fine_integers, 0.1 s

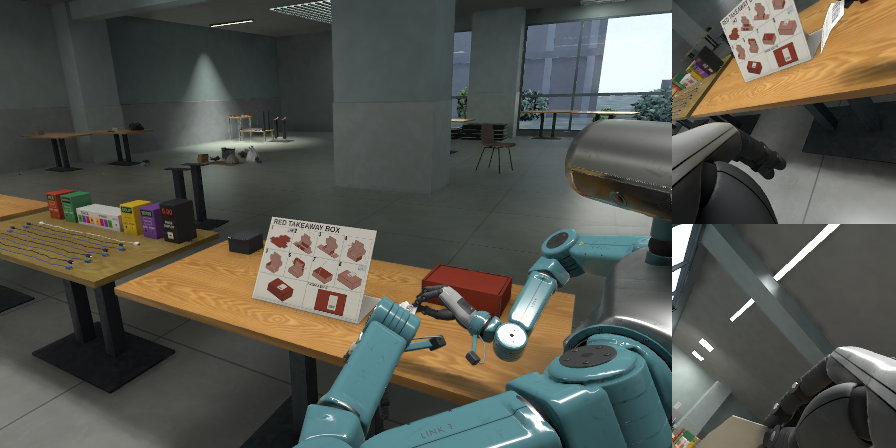R 574 -117 938, 93 12 -36, 36 0 93, 0, tips 15 43 124, 22 51 124, 5 50 125. L 461 192 917, 0 0 -100, -94 34 1, 96, tips 15 9 124, 21 -102 126, 4 -103 125. Base. Camera -3 697 1451, 70 -65 -29, -69 -72 -3
57383,-11657,93847,14381,15583,11182,0,1503,4263,12373,2154,5090,12428,477,5016,12511,46103,19153,91661,17979,-25738,-82,9600,1512,949,12381,2121,-10165,12558,379,-10344,12540,0,0,0

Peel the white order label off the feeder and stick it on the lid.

57351,-11460,94619,15956,14686,11804,0,1578,5559,11874,2041,4114,12027,494,4518,12267,46105,19166,91655,17970,-25753,-91,9600,1522,951,12425,2122,-10306,12556,417,-10322,12608,4,5,0
